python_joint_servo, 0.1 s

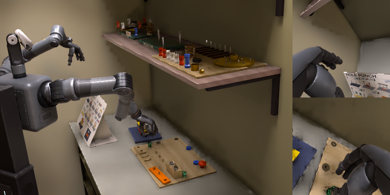R joints 70 82 -110 112 37 -62 128, 539 -403 910, 0 1 -100, 58 -81 0, 26, tips 17 26 123, 25 68 125, 6 69 124, -13 41 66. L joints 81 58 -44 117 70 -101 69, 555 86 1315, 0 0 -100, -100 0 0, 96, tips 17 13 122, 29 -106 123, 6 -107 125, -18 -107 121. Torso joints 744. Base. Camera -1045 -1360 1779, 81 49 -33, 49 -87 -7
right.servo_j([1.224, 1.427, -1.915, 1.948, 0.643, -1.077, 2.226])
right.gripper.move(0.026)
right.move_thumb(0.017, 0.026, 0.123)
right.move_index(0.025, 0.068, 0.125)
right.move_middle(0.006, 0.069, 0.124)
right.move_ring(-0.013, 0.041, 0.066)
left.servo_j([1.421, 1.008, -0.774, 2.040, 1.228, -1.770, 1.211])
left.gripper.move(0.096)
left.move_thumb(0.017, 0.013, 0.122)
left.move_index(0.029, -0.106, 0.123)
left.move_middle(0.006, -0.107, 0.125)
left.move_ring(-0.018, -0.107, 0.121)
torso.move(0.744)
base.move(0.000, 0.000, 0.000)

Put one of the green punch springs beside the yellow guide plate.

right.servo_j([1.185, 1.430, -1.922, 1.934, 0.612, -1.049, 2.250])
right.gripper.move(0.027)
right.move_thumb(0.017, 0.025, 0.124)
right.move_index(0.026, 0.067, 0.124)
right.move_ring(-0.013, 0.041, 0.067)
left.servo_j([1.420, 1.009, -0.774, 2.039, 1.228, -1.769, 1.209])
base.move(0.000, 0.000, 0.001)
